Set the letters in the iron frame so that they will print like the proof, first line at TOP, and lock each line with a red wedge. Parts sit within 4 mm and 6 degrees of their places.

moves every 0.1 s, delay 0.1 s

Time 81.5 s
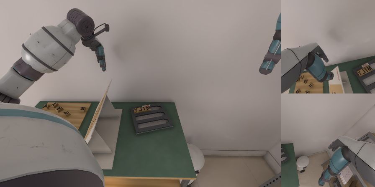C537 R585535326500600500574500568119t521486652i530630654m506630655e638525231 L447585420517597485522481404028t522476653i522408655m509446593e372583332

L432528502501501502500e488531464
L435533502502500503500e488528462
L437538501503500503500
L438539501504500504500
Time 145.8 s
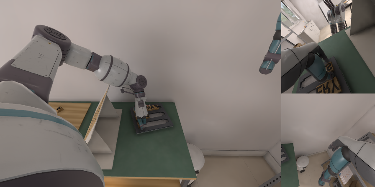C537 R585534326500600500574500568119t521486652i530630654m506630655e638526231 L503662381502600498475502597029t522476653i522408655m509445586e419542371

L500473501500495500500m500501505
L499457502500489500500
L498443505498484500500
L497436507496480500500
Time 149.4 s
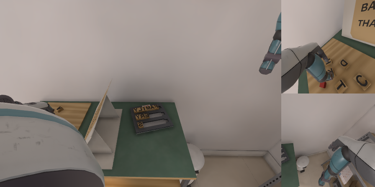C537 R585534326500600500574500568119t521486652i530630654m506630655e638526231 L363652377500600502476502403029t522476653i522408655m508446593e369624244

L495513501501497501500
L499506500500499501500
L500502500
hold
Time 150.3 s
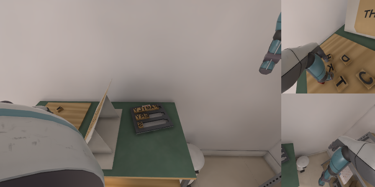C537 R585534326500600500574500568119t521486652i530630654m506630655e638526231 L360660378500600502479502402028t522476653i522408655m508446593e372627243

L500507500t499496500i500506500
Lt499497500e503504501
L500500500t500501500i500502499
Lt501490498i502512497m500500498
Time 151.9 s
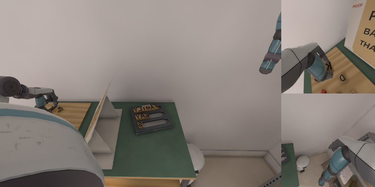C537 R585534326500600500574500568119t521486652i530630654m506630655e638525231 L381626381500600500486500401019t522471653i523416655m509446580e364619254

L542444507496496498500i502514497
L542443508496496498500t501487497i501513497
L543443507496497499500t501486497
L545445508497497499500
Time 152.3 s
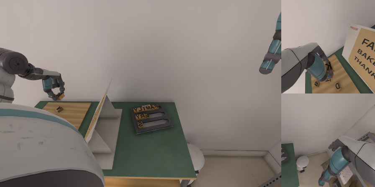C537 R585534326500600500574500568119t521486652i530630654m506630655e638526231 L398603384502600495492495400020t522471653i523416655m509444578e359610272

L548449509498497499500
L553456511498496500500
L559465514499496500500
L564477517499496500500
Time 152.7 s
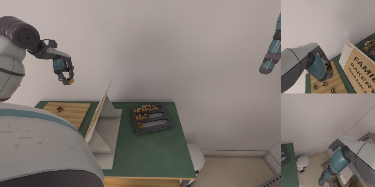C537 R585534326500600500574500568119t521486652i530630654m506630655e638525231 L417583387503600492497492400020t522471653i523416655m509444578e358597295

L566488519499497500500e511463553
L567498519500497500500e512461548
L567506520500497500500
L567511520500496500500
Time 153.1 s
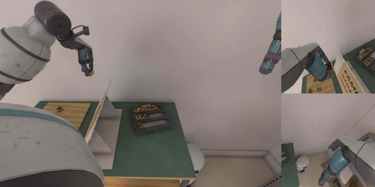C537 R585534326500600500574500568119t521486652i530630654m506630655e638525231 L443577394503600491502491400020t522471653i523416655m509444578e361582317

L567513520500496500500
L566519518501496500500
L564527516501497500500e526460538
L559536512502497500500e528463534
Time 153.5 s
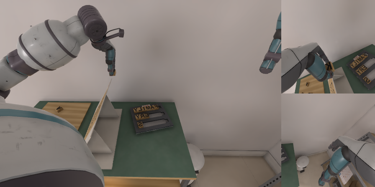C537 R585534326500600500574500567119t521486652i530630654m506630655e638525231 L470582402502600491507491401020t522471653i523416655m509444578e371565336

L554544507503496500500e527466530
L546554502503496500500
L541557500503496500500
L536561498504497500500
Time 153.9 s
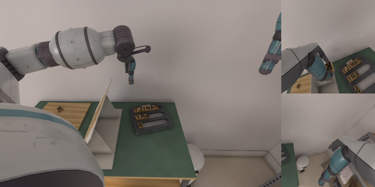C537 R585534326500600500574500568119t521486652i530630654m506630655e638526231 L492599406501600493513493401020t522471653i523416655m509444578e383551350

L534563496504497501500
L534564495504496501500e546485528
L534563496504496501500e554487530
L535565495504496500500e562485530
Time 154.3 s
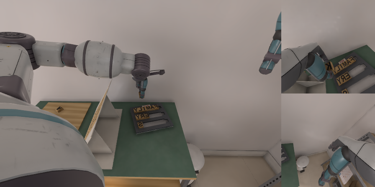C537 R585534326500600500574500568119t521486652i530630654m506630655e638525231 L506623405500600498518498402020t522471653i523416655m509444578e399542362

L534563496503497500500
L528556497502497500500e563492522
L520548497501498500500e557493516
L512536498e545491510
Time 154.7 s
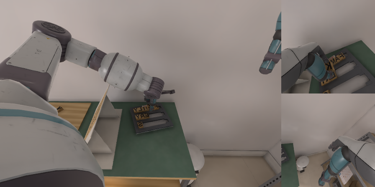C537 R585534326500600500574500567119t521486652i530630654m506630655e638525231 L519648403499600501523502403020t522471653i523416655m509444578e425537373

L505523499501499500500e530493506
L501513500e515496503
L499506500e505499501
hold
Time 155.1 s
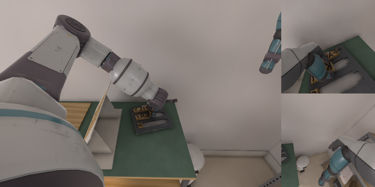C537 R585534326500600500574500567119t521486652i530630654m506630655e638526232 L522659402498600502524503403020t522471653i523416655m509444578e438535376

hold
hold
L499503500499500500500
L497505500499499501500t501490498i501510498
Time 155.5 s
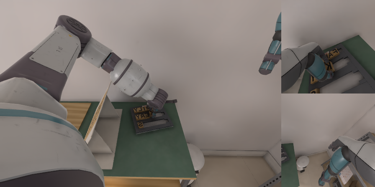C537 R585535326500600500574500568119t521486652i530630654m506630655e638526231 L522660403498600503524503403020t522471653i523416655m509444578e439535376

L496507499499499501500t500497499i500503499e504500501
L497505499t500501500i500499500e506496501
L498503499e503497500
L498500500t500501500e500498499
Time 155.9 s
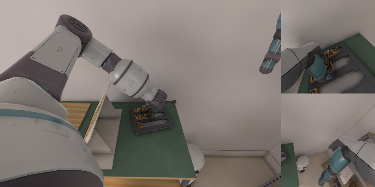C537 R585534326500600500574500567119t521486652i530630654m506630655e638525231 L520662402498600501525502403022t522472653i523415655m509444578e440534376

Li500499500
Lt500503500i499497500
Lt500505500i499493500m500501504
Lt500504500i499495500m500502508
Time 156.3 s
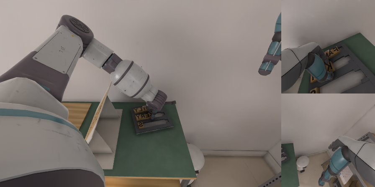C537 R585535327500600500574500568119t521486652i530630654m506630655e638526232 L521663403498600501525502403025t522474653i522413655m509444578e441535377

Lt500501501m500502509
L500496499m500500508
L500488499t500498500m500499506
L496475498m500499504
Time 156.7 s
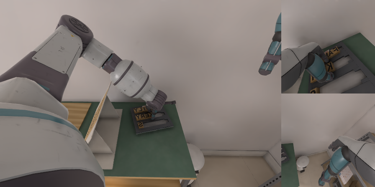C537 R585535326500600500574500568119t521486652i530630654m506630655e638526231 L520663403498600501525502403029t521477654i522408655m509446588e440535376

L488459497
L478448495499500498500
L469442493499500496500m500500501
L465445492498500495500e416518471
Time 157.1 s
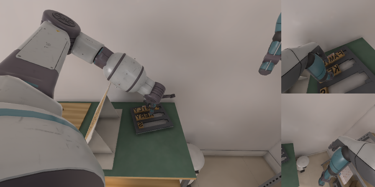C537 R585535326500600500574500568119t521486652i530630654m506630655e638526231 L516648402499600501525502403028t522475653i522408655m509445592e427530373

L467451492498500494500
L471458494498501493500
L473459494498501492500
L473460494498500492500
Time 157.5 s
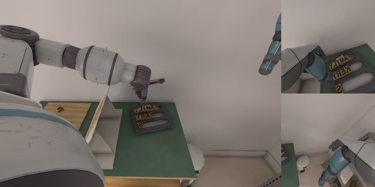C537 R585535326500600500574500568119t521486652i530630654m506630655e638526231 L504627398507600499524498403028t522475653i522408655m509446593e396541360

L472459494498500492500e456556461
L467455494498500492500e462554459
L459450493498500491500e467555455
L452447494498500491500e470550453
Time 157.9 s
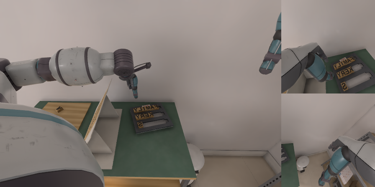C537 R585534326500600500574500568119t521486652i530630654m506630655e638526231 L493610395518598497523492403028t522475653i522408655m509446593e376563343

L444453494498501494500e475543455
L438461497499501496500e481540457
L434470499e485537459
L431478500500500499500e488534459
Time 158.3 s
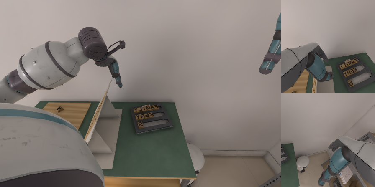C537 R585534326500600500574500568119t521486652i530630654m506630655e638526232 L473591393528596495522489403028t522475653i522408655m509446593e367582325

L429485500e489530459
L429496495e490530455
L430507487e490531448
L438522476500500502500e491533439
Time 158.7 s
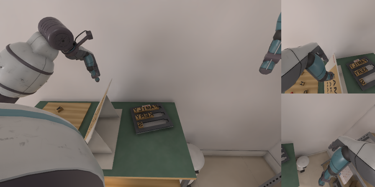C537 R585534326500600500574500568119t521486652i530630654m506630655e638526231 L445584392530595495521489403028t522475653i522408655m509446593e362596307

L448534468501500503500e494534431
L460543462501500505500
L468549459501500507500
L474550458501500508500
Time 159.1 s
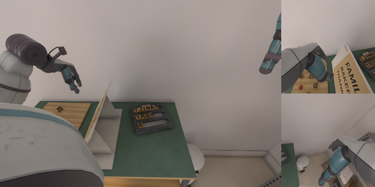C537 R585534326500600500574500568119t521486652i530630654m506630655e638526231 L424596380527596496521490403028t522475653i522408655m509446593e360609281

L475552457502501509500
L476552457502501510500
L475552457502500510500
L475551457502500510500
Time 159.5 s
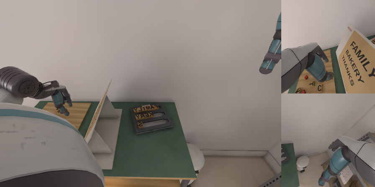C537 R585534326500600500574500568119t521486652i530630654m506630655e638526231 L413617363515599499521496402028t522475653i522408655m509446593e364618248

L475552457502500509500
L475551457502501508500
L476550458501500506500
L478546463501500504500e533491436
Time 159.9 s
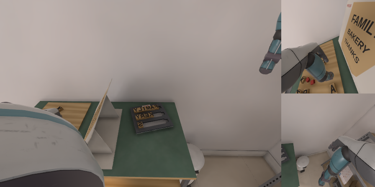C537 R585534326500600500574500568119t521486652i530630654m506630655e638526231 L402637346502600502521501402028t522475653i522408655m509446593e376620215

L482540471e517478450
L487530480e501471467
L493520489e495477483
L497512496e496489494
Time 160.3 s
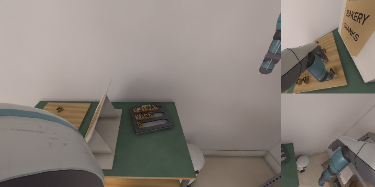C537 R585534326500600500574500568119t521486652i530630654m506630655e638525232 L395653334498600503521503402028t522475653i522408655m509446593e384613194

L500505500e498496499
hold
hold
hold
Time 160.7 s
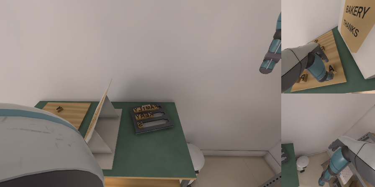C537 R585534326500600500574500568119t521486652i530630654m506630655e638525231 L394657332499600502521503402028t522475653i522408655m509446593e383610192

L499509501e494493501
L498517501t500499500i501503500e490488501
L498519501t500496500i501506500e489487501
L499514500e492490501
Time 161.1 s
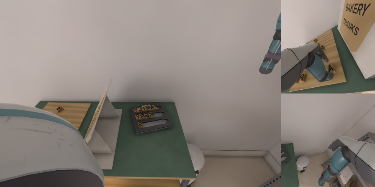C537 R585534326500600500574500568119t521486652i530630654m506630655e638525231 L394660333499600502521503402028t522475653i522409655m509446593e381608192

L500507500500501500500t499496500i500506500
Lt500496500
Li500505499
Lt501486497i502515496m500500497
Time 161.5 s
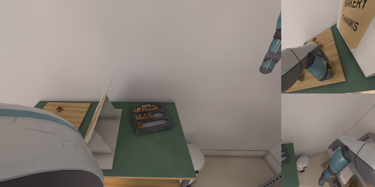C537 R585534326500600500574500568119t521486652i530630654m506630655e638525231 L393663333499600502520502402021t521472653i522414655m509446593e379605192

Lt502478494i504523493m500501496
L500496500t502481495i503518495m500501496
L500488500i503518496m500500496
L503474505t501483496m500500496
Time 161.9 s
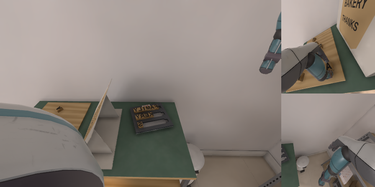C537 R585534326500600500574500568119t521486652i530630654m506630655e638525231 L393663333499600502520502402019t522470653i523416654m509446589e379605192

L507460514m500500496
L513451527501500498500t502484497i502517496m500500496
L517449538501499495500t502486497i502515496m500500496
L520449545501499493500t501487498i501514497m500500496
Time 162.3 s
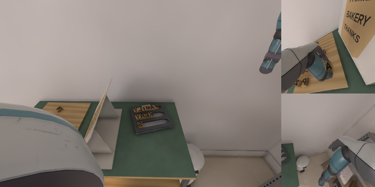C537 R585534326500600500574500568119t521486652i530630654m506630655e638525232 L396649338499600503520503402019t521470653i523416655m509446584e371601199

L522449547502500491500t501488498i501512497m500499497
L522450547502500489500t501489498m500499498
L521450546503500488500i501511498m500498498
L521450547503500488500t501490498i501510498
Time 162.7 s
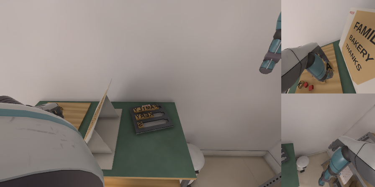C537 R585534326500600500574500568119t521486652i530630654m506630655e638525231 L405629356512599505521502402020t521471653i523416655m509445580e359602224

L521451546503499488500
L522451547503499488500t501491498i501509498
L521451547502499489500
L524451547502500491500e494488567
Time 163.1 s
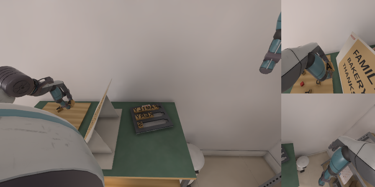C537 R585534326500600500574500568119t521486652i530630654m506630655e638525231 L414608375528596509523502403021t521471653i523416655m509444578e354602250

L529453546502500493500e496482568
L538459542502500495500t501489498i501510497e500479568
L549468536e504476569
L560479528i502511498e507476565
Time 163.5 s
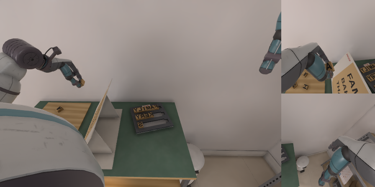C537 R585534326500600500574500568119t521486652i530630654m506630655e638526231 L426590393538592510523501403021t521471653i523416655m509444578e352595278

L567492519501499500500t502485497i502514497e511477560
L571502511t502483496i502517496e512477553
L572509505i502516496e514474551
L571515502500500500500t502485497i502515496e516470551
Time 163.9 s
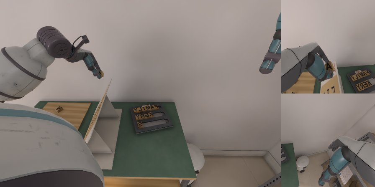C537 R585534326500600500574500567119t521486652i530630654m506630655e638525231 L451585402538592511523502403020t522471653i523416655m509444578e355585303

L569522502499500501500t502486497
L566528502499500503500i502514497
L563536502499500505500
L558544501499499507500
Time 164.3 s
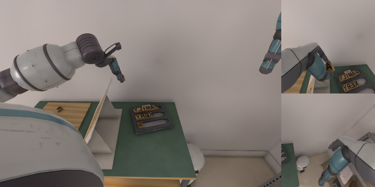C537 R585534326500600500574500567119t521486652i530630654m506630655e638525231 L479593404536593510524501403020t522471653i523416655m509444578e363573324

L553550501498499509500t501487498
L547552501498500511500
L541549501498500512500t501488498i502513497
L537547501498500512500i502511497
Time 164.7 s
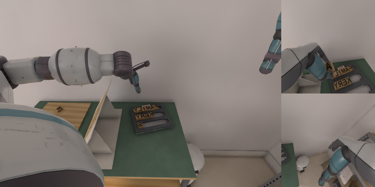C537 R585534326501600500574500567119t521486652i530630654m506630655e638525231 L500613404525597508524502403021t522471653i523416655m509444578e380555348

L536546501497500512500t501489498
L537548500497500511500i501510498
L538550501498500510500t501488498i501511498
L539553501498500509500t501487497i502512497
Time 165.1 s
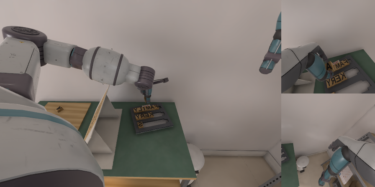C537 R585534326501600500574500567119t521486652i530630654m506630655e638525231 L514633404509600504524502403021t522471653i523416655m509444578e408538366

L535551500499500507500
L527546499t501489498e567494514
L515534500500500501500t501488498e549492507
L506521501t501486497i501513497e530492503
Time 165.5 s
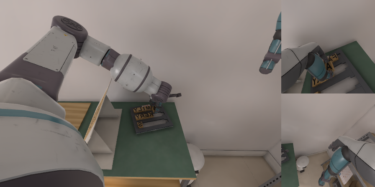C537 R585535326500600500574500567119t521486652i530630654m506630655e637525231 L527654404498600502524502403021t522471653i523416655m509444578e439534376

L500512500t501485497i501514497e514497501
hold
hold
Lt501486497i502513497
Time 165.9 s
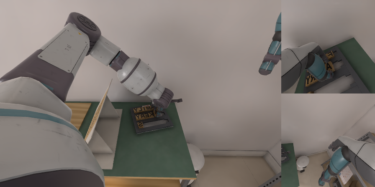C537 R585535326500600500574500568119t521486652i530630654m506630655e638526231 L530660405499600502524502403020t522471653i523416655m509444578e448533377

hold
Lt501488497i502512497
Lt501488498
L498501499500499500500i502511498
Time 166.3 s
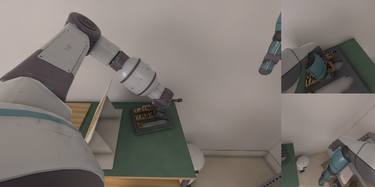C537 R585535326500600500574500568119t521486652i530630654m506630655e638526231 L530660405499600502524502403021t522471653i523416655m509444578e448533377

L497503500499498501500
L497505500t500494499i500505499
L498505500t500499500i500501500
L497504499t500501500i500501500
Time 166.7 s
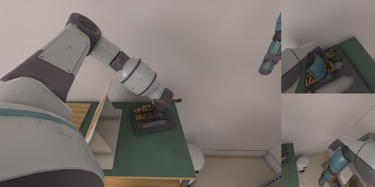C537 R585535326500600500574500568119t521486652i530630654m506630655e638526231 L529662405498600501525502403021t522471653i523415655m509444578e448533377

Li500501500
L498500500t500501500i500500499
Li500499499
Lt500505499i499495499m500500501
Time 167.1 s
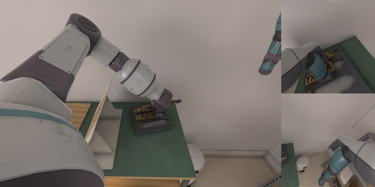C537 R585535326500600500574500568119t521486652i530630654m506630655e638526231 L528663405498600501525502403024t522473653i523414655m509444578e448534377

Li499493500m500501506
Lt500503500i499495500m500501507
L500498500t500500501i500498500m500500507
L500491500m500500507
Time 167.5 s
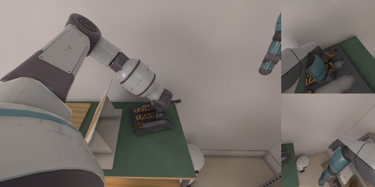C537 R585535326500600500574500568119t521486652i530630654m506630655e638526231 L528663405498600501525502403031t521477653i522408654m509445584e448534377

L497481500500502500500t500499500m500501506
L488466501500508501500m500501505
L477456502501513501500
L467452504503516501500
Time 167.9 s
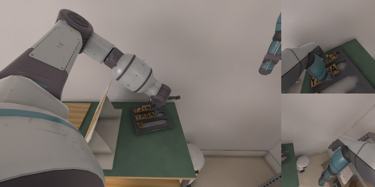C537 R585535326500600500574500568119t521486652i530630654m506630655e638526231 L525653405497600502519502402029t522476653i522408654m509446592e441531376

L462455503504517501500
L465462503505516501500
L471469502506514501500e429531473
L475473502507512501500
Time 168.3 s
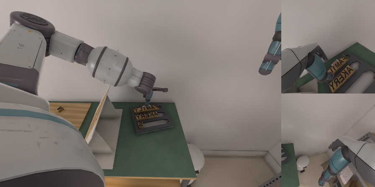C537 R585535326500600500574500568119t521486652i530630654m506630655e639526231 L512636407497600508496508400029t522476653i522408654m509446592e412531367

L476474502507512501500
L476473502507512501500e445562463
L475474501507511502500
L474474502508511502500e460557460
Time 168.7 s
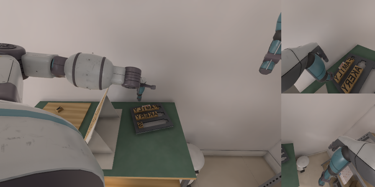C537 R585535326500600500574500568119t521486652i530630654m506630655e638525231 L502624407498598518480517404029t522476653i522408654m509446592e387549354

L474471503509512502500e463546458
L468466502511514503500e463543451
L461461503512516504500e463544444
L456454503513518505500e468545441
